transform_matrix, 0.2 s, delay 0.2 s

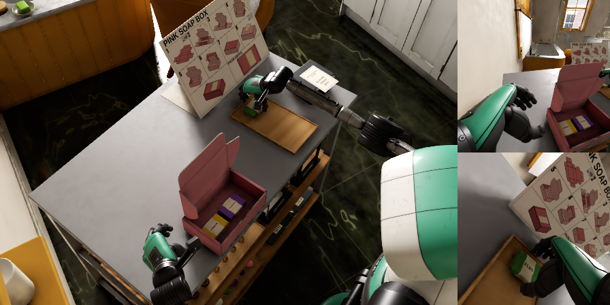R 734 -398 782, 0 -20 -98, 100 0 0, 68, tips 15 5 125, 21 88 125, 4 88 125, -12 89 122, -28 90 109. L 556 187 929, 8 -64 -76, -100 -1 -10, 47, tips 15 -16 125, 21 -78 125, 4 -78 126, -12 -78 122, -27 -80 109. Base. Camera 172 475 1904, 36 -47 -81, -80 -60 -1
right matrix: -0.001 1.000 -0.002 0.734 0.979 0.000 -0.205 -0.398 -0.205 -0.002 -0.979 0.782; gripper: 0.068; thumb: 0.015 0.005 0.125; index: 0.021 0.088 0.125; middle: 0.004 0.088 0.125; ring: -0.012 0.089 0.122; little: -0.028 0.090 0.109
left matrix: -0.053 -0.995 0.080 0.556 -0.769 -0.011 -0.639 0.187 0.637 -0.095 -0.765 0.929; gripper: 0.047; thumb: 0.015 -0.016 0.125; index: 0.021 -0.078 0.125; middle: 0.004 -0.078 0.126; ring: -0.012 -0.078 0.122; little: -0.027 -0.080 0.109
base: 0.000 0.000 0.000

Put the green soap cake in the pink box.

right matrix: 0.000 1.000 -0.001 0.734 0.979 0.000 -0.205 -0.398 -0.205 0.000 -0.979 0.769; thumb: 0.015 0.005 0.124; index: 0.021 0.089 0.125; middle: 0.004 0.089 0.125
left gripper: 0.046; middle: 0.004 -0.077 0.125; little: -0.028 -0.079 0.109
